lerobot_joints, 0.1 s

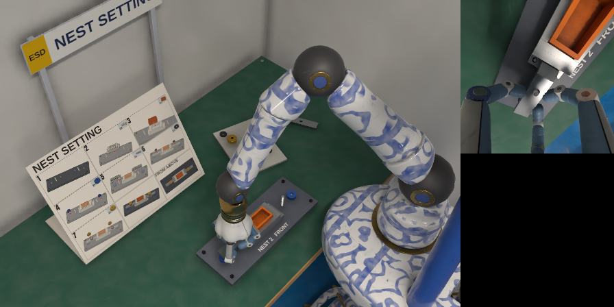R joints -22 43 22 117 -32 27 -112, 365 259 39, -2 0 -100, -100 1 2, 25, tips 0 -27 133, 12 10 132, -16 11 131. Torso joints 584. Base. Camera -119 784 1214, 45 -48 -75, -73 -68 0
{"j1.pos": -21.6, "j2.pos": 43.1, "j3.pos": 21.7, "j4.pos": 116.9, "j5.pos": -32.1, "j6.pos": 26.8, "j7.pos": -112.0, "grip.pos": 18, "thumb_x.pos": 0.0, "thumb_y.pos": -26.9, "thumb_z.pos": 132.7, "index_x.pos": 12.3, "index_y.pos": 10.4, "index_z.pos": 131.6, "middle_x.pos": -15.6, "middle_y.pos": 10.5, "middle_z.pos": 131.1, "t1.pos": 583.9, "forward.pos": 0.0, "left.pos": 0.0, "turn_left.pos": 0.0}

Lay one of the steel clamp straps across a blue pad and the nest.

{"j1.pos": -22.2, "j2.pos": 44.0, "j3.pos": 21.0, "j4.pos": 116.8, "j5.pos": -32.7, "j6.pos": 25.9, "j7.pos": -111.4, "grip.pos": 7, "thumb_x.pos": 0.0, "thumb_y.pos": -16.0, "thumb_z.pos": 126.8, "index_x.pos": 12.2, "index_y.pos": 0.4, "index_z.pos": 127.7, "middle_x.pos": -16.1, "middle_y.pos": 4.3, "middle_z.pos": 129.4, "t1.pos": 583.9, "forward.pos": 0.1, "left.pos": -0.1, "turn_left.pos": 0.0}
